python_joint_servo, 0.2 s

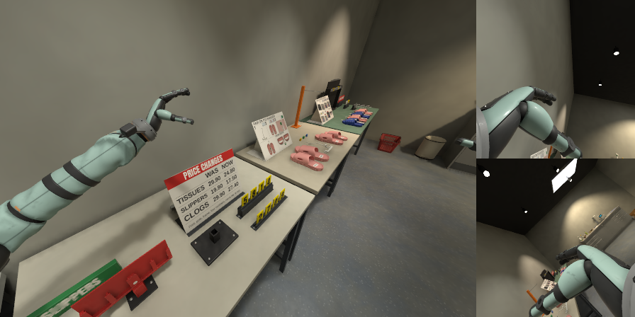R joints 12 44 44 142 44 -81 134, 384 -460 512, 96 23 16, 21 -97 16, 81, tips 13 -10 103, 18 89 104, 3 90 105. L joints 56 60 -31 101 102 1 34, 568 141 525, 28 -96 1, -73 -22 -65, 81, tips 13 10 103, 20 -89 104, 6 -89 105. Torso joints 325. Base. Camera 110 -1 629, 86 0 -52, 0 -100 0
right.servo_j([0.202, 0.760, 0.765, 2.483, 0.771, -1.413, 2.337])
right.gripper.move(0.081)
right.move_thumb(0.013, -0.010, 0.103)
right.move_index(0.018, 0.089, 0.104)
right.move_middle(0.003, 0.090, 0.105)
left.servo_j([0.977, 1.054, -0.533, 1.762, 1.780, 0.021, 0.601])
left.gripper.move(0.081)
left.move_thumb(0.013, 0.010, 0.103)
left.move_index(0.020, -0.089, 0.104)
left.move_middle(0.006, -0.089, 0.105)
torso.move(0.325)
base.move(0.000, 0.000, 0.000)

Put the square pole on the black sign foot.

right.servo_j([0.203, 0.760, 0.765, 2.483, 0.772, -1.414, 2.337])
left.servo_j([0.996, 1.197, -0.635, 1.692, 1.665, -0.310, 1.062])
